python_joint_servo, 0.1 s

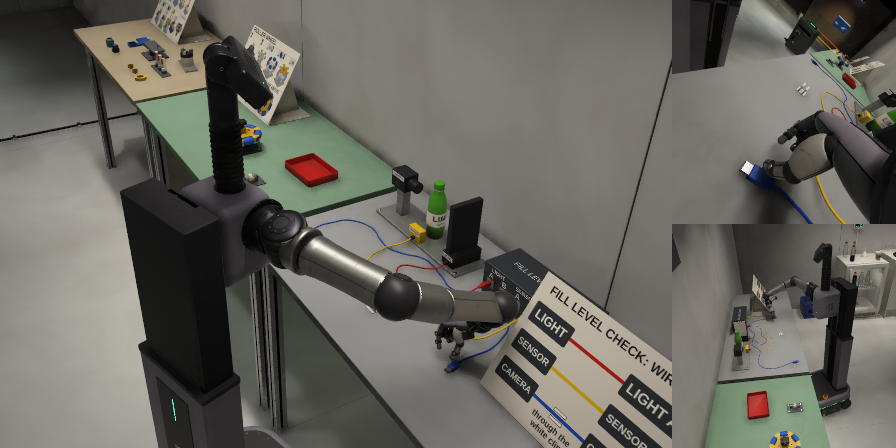R joints 108 90 47 78 132 82 80, 318 -424 39, -21 4 -98, 16 99 0, 17, tips 13 19 104, 13 60 105, 6 37 62, -9 33 55. Torso joints 789. Base. Camera -745 -1107 1176, 60 59 -54, 70 -71 1
arm.servo_j([1.878, 1.563, 0.820, 1.362, 2.309, 1.431, 1.396])
arm.gripper.move(0.017)
arm.move_thumb(0.013, 0.019, 0.104)
arm.move_index(0.013, 0.060, 0.105)
arm.move_middle(0.006, 0.037, 0.062)
arm.move_ring(-0.009, 0.033, 0.055)
torso.move(0.789)
base.move(0.000, 0.000, 0.000)

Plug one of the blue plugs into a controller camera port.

arm.servo_j([1.880, 1.570, 0.822, 1.363, 2.300, 1.420, 1.408])
arm.move_thumb(0.013, 0.020, 0.105)
arm.move_ring(-0.009, 0.034, 0.055)
